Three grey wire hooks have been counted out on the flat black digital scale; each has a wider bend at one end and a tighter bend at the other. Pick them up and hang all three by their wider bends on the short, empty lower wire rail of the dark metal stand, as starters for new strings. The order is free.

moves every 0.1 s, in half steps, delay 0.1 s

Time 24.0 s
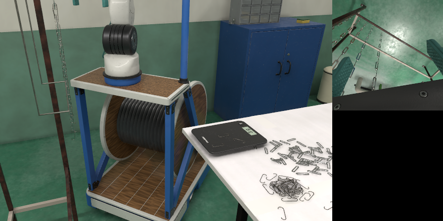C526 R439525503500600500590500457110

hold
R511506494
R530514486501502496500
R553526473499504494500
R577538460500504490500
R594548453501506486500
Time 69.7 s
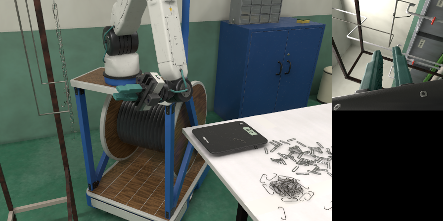C526 R471573432426478436457588520016

R622518539513534487500
R623522537516534483500
R623526537519534478500
R625528538522532474500
R625534536525532471500
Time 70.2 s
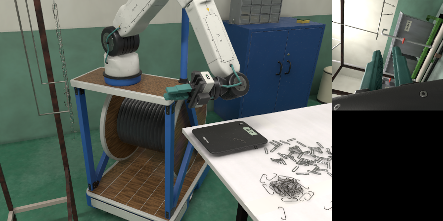C526 R505579443408497461479588542016

R626540534530532466500
R624548532534528456500
R624556532538526449500
R620566531543522444500
R611576527547518437500
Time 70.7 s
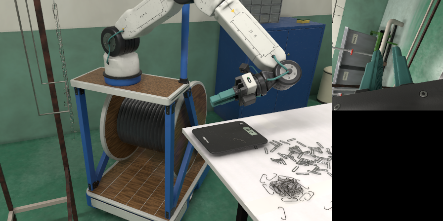C526 R542593454410543496529566569016

R595584523546512432500
R578588519544506432500
R557586513539502437500
R535580508530500447500
R518564504515500469500
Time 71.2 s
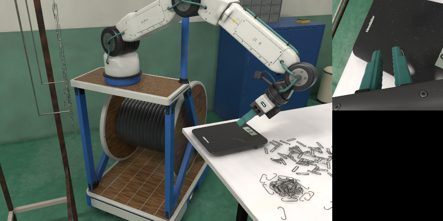C526 R563613459444579525556514582016

R506544499505500489500
R500522498
hold
hold
hold
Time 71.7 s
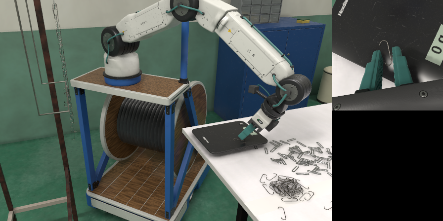C526 R565623460455584531556500583016

R500502500
R500506500
R500508502500498500500
R500506502
R500506502500498500500
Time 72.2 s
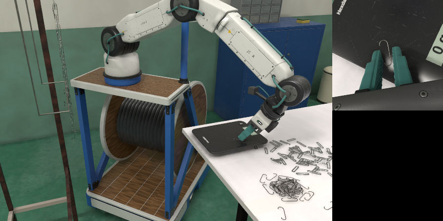C526 R565625460455584530556500583016

R500508502
R500508502500498500500
R500506500
R500506500
R500506500
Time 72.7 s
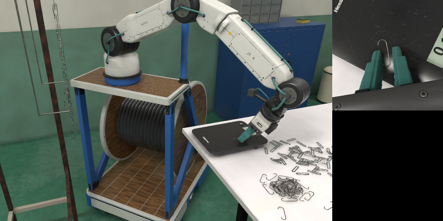C526 R565627460454584530555500584016

R500506500
R500500500
hold
hold
hold
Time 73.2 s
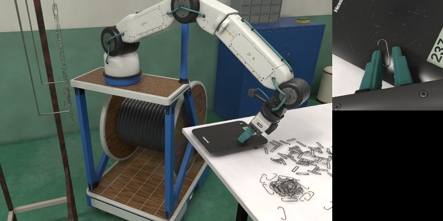C526 R565627460454584530555500584016

hold
hold
R500500500498500500497
hold
hold
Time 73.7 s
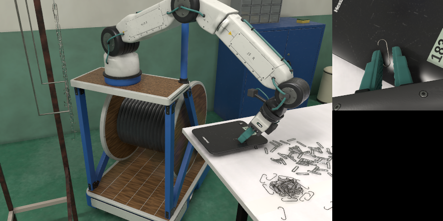C526 R565627460454584529555501584016

hold
hold
hold
hold
hold
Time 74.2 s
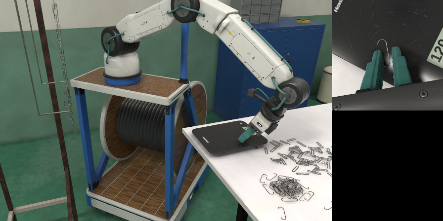C526 R565627460454584529555501584013

R500500502500500500497
hold
R500500500500500500497
hold
R500500500500500500497
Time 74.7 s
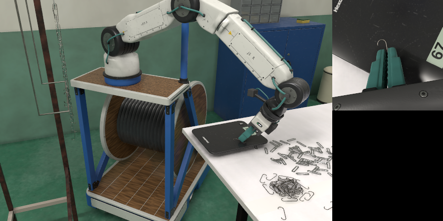C526 R565627460454584529555501584004

hold
hold
hold
hold
R502492498500500500520
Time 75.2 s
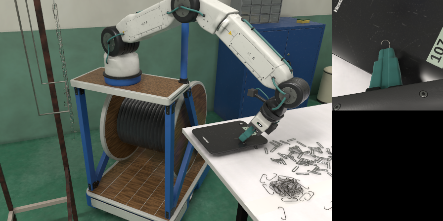C526 R565627460454584529555501584000

R503482497
R507480495
R509486496
R505494497
hold
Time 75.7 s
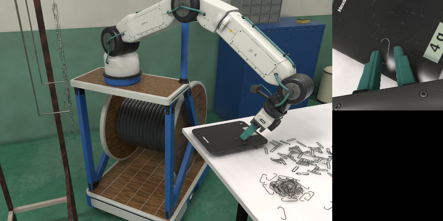C526 R567623459454584529555501584020

R500498500
hold
hold
R500500500
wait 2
R498498500500512498496
R496498501500524498500
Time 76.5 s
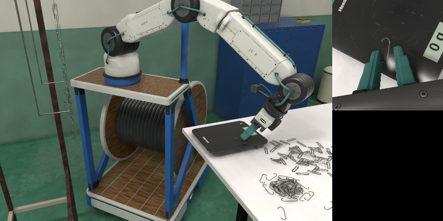C526 R567623459455584530555500583020

R494500501500534500500
R498502502502538500500
R498502500502530500500
R500502500500520500500
R502502502500510500500
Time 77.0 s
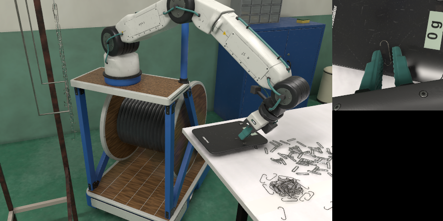C526 R566623459465584542577500564016

hold
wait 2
R498502500
R498504500
R500506500
R500508500
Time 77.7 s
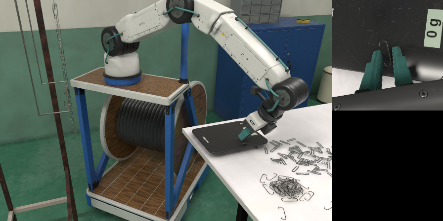C526 R566624459466584543579500562016

R500508500
R500506500
R500506502
R500506502
R500506500
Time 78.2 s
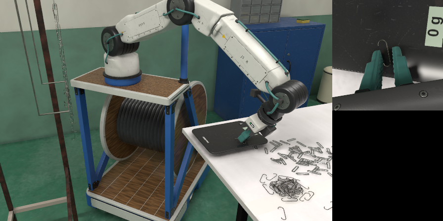C526 R566626459466584543579500562016

R500506500
R500506500
R500508500
R500500500
hold
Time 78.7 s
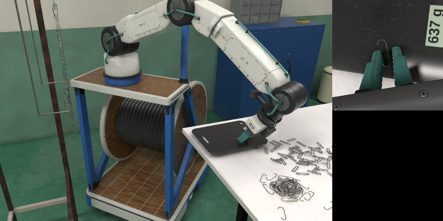C526 R566627459466584543579500562016

hold
hold
hold
hold
R500500500500500500497
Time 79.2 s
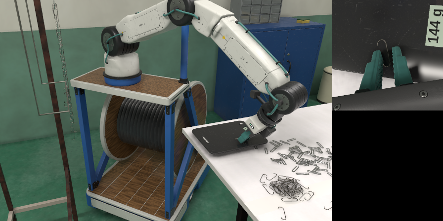C526 R566627459466584543579500562016

hold
hold
R500500500500500500497
hold
R500500500500500500497
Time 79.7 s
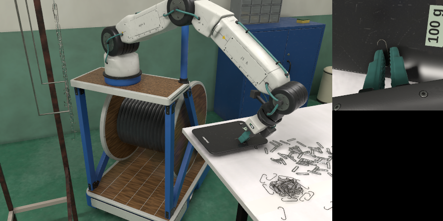C526 R566627459466584543579500562010

hold
R500500500500500500497
hold
hold
hold
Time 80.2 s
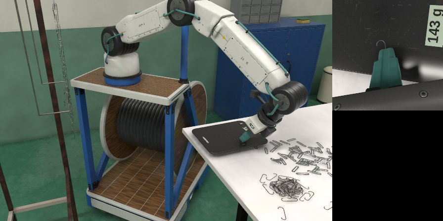C526 R566626459466584543579500562000

R498502502500500500516
hold
R500500500
hold
R500502500
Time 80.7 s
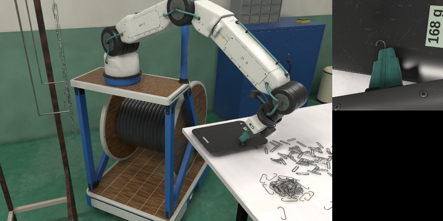C526 R566626459466584543579500562013

hold
hold
hold
R498492500498502498506
R497482497497504497500
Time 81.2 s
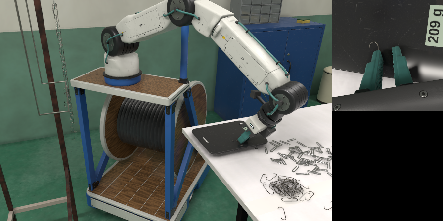C526 R566626459466584543579500562016

R494482490495508497500
R489490485495510497500
R485494484497510497500
R489498485497506497500
R494500490
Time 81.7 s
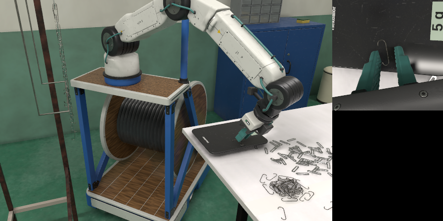C526 R563623456472586542583500556022

R497500497
hold
R500500500500502500500
hold
hold
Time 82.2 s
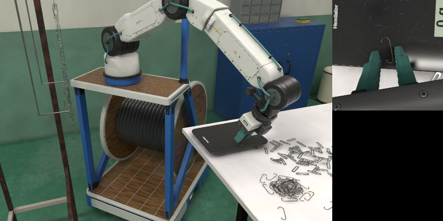C526 R563623455473587542584500555022

hold
R500502500
R500506500
R500508500
R500506500
R500506500
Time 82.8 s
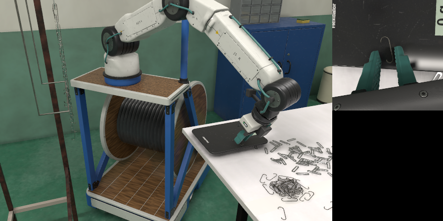C526 R563625455473587542584500555022

R500506502
R500506502
R500506500
R500506500
R498506500
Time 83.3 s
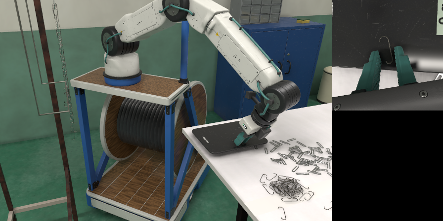C526 R563627455473587542584500555022

R498506500
R500500500
hold
hold
hold
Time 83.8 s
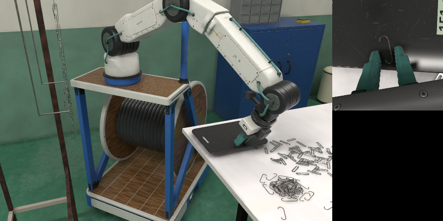C526 R563627455473587542584500555022

hold
hold
R500500500500500500488
hold
hold
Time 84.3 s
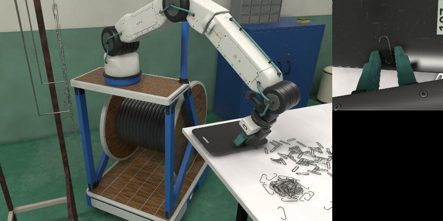C526 R563627455473587542584500555022

hold
R498500502500498500497
hold
R500502500500500500504
R500502500
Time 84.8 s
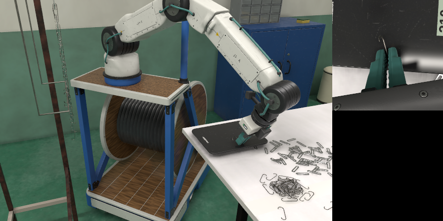C526 R563626455472587542583500555006

hold
hold
hold
hold
hold
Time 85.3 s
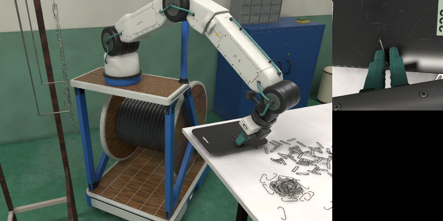C526 R563626455473587542583500555009

R500502500500500500491
hold
hold
hold
hold
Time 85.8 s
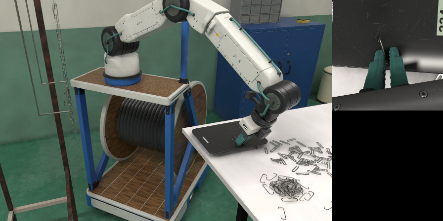C526 R563626455472587542583500555009

hold
hold
hold
hold
hold
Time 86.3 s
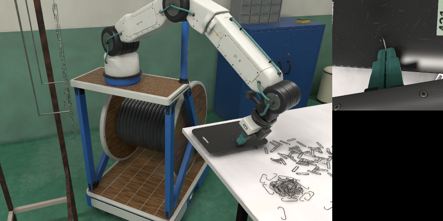C526 R563626455472587542583500555000

R498486502
R496468499
R491444496
R479428491500496502500
R461414483499490506500
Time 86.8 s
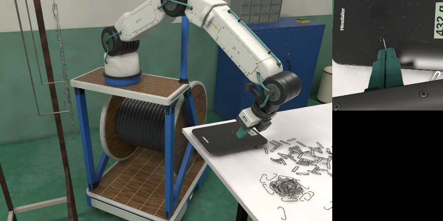C526 R561618455472587541583500556000

R444412477498484510500
R428418472497480514500
R421428468497478516500
R412434462498476518500
R408438463500474518500
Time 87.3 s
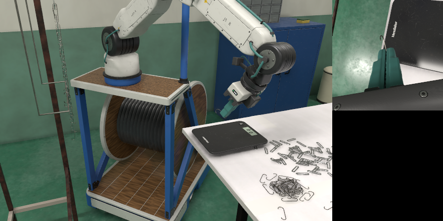C526 R543596447457584533572510569000

R404446460500474518500
R400450459502474521500
R400456459503472523500
R399458457503472525500
R397460457505472526500
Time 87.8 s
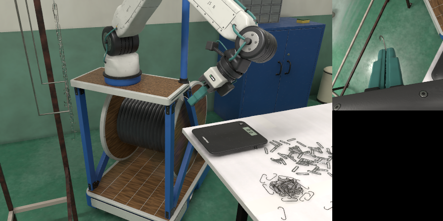C526 R516582436435573521550520584000

R395464456508472528500
R395468456510472529500
R395470456510474531500
R395472456511474533500
R395476456515472534500
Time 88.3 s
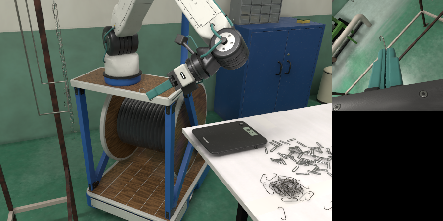C526 R487572424415552507522522595000

R395480456518474537500
R397482457518474539500
R404488460518476539500
R412492464518480537500
R429500470516486530500
